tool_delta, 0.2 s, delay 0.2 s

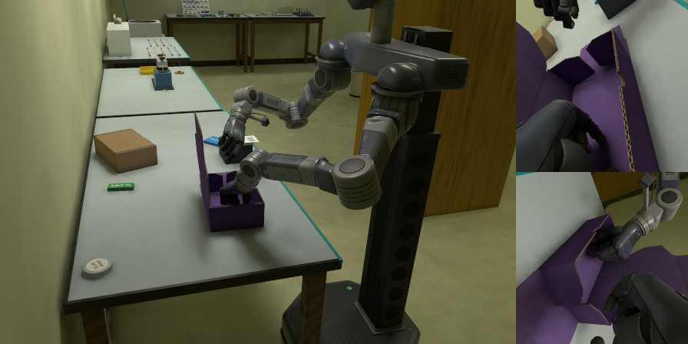R -100 572 1368, -51 84 -17, 24 -5 -97, 20, tips 17 22 106, 17 71 108, 6 44 74, -10 41 66, -21 40 58. L -42 660 1155, 0 100 0, 53 0 -85, 18, tips 15 -23 124, 15 -69 125, 7 -43 74, -10 -40 66, -22 -39 59. Base. Camera 677, 1 41 91, 100 -2 0

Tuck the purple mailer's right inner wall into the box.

R512450498495558503505t499497500i499503500m500500500l500499501 L500501507500500500488t500491499i501508498m500500498r500500498l501500498
